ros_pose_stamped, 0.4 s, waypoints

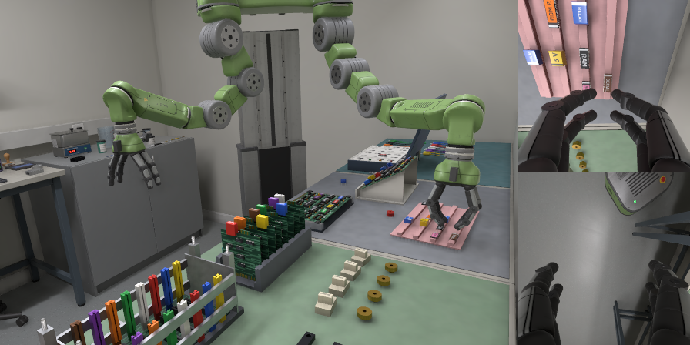R 229 -518 141, 0 0 -100, 57 82 0, 126, tips 18 -74 147, 18 74 147, -18 74 147, -18 -74 147. L 651 249 62, 8 -11 -99, 77 64 -1, 21, tips 18 19 147, 18 -18 147, -18 -18 146, -18 18 147. Base. Camera 1348 -353 425, -95 19 -26, 21 98 -6
right_pose: {position: {x: 0.2287, y: -0.5184, z: 0.1405}, orientation: {x: -0.299, y: -0.954, z: 0.000, w: 0.002}}
right_gripper: {position: 0.1261}
right_thumb: {thumb_x: 0.0184, thumb_y: -0.0738, thumb_z: 0.1467}
right_index: {index_x: 0.0184, index_y: 0.0737, index_z: 0.1467}
right_middle: {middle_x: -0.0184, middle_y: 0.0737, middle_z: 0.1467}
right_ring: {ring_x: -0.0184, ring_y: -0.0737, ring_z: 0.1467}
left_pose: {position: {x: 0.6506, y: 0.2491, z: 0.0622}, orientation: {x: 0.422, y: 0.904, z: -0.035, w: 0.059}}
left_gripper: {position: 0.0208}
left_thumb: {thumb_x: 0.0181, thumb_y: 0.0186, thumb_z: 0.1466}
left_index: {index_x: 0.0184, index_y: -0.0183, index_z: 0.1465}
left_middle: {middle_x: -0.0184, middle_y: -0.0179, middle_z: 0.1463}
left_ring: {ring_x: -0.0184, ring_y: 0.0182, ring_z: 0.1465}
base: {forward: 0.0000, left: 0.0000, turn_left: 0.000}

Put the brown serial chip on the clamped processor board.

right_pose: {position: {x: 0.2283, y: -0.5185, z: 0.1404}, orientation: {x: -0.297, y: -0.955, z: -0.003, w: 0.002}}
right_middle: {middle_x: -0.0184, middle_y: 0.0736, middle_z: 0.1467}
left_pose: {position: {x: 0.6555, y: 0.2527, z: 0.0453}, orientation: {x: 0.422, y: 0.904, z: -0.030, w: 0.063}}
left_gripper: {position: 0.0210}
left_thumb: {thumb_x: 0.0181, thumb_y: 0.0180, thumb_z: 0.1466}
left_index: {index_x: 0.0184, index_y: -0.0181, index_z: 0.1465}
left_middle: {middle_x: -0.0184, middle_y: -0.0176, middle_z: 0.1465}
left_ring: {ring_x: -0.0184, ring_y: 0.0175, ring_z: 0.1467}
base: {forward: 0.0000, left: -0.0001, turn_left: 0.000}
